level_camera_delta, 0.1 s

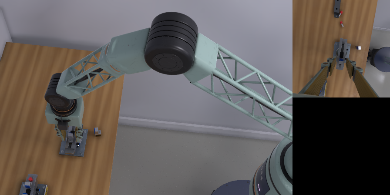R -197 1526 694, 1 100 0, 100 -1 -9, 44. Base. Camera 1645, 6 87 50, 100 -6 0

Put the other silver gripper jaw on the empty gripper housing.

R501482501500496500500 B500500500
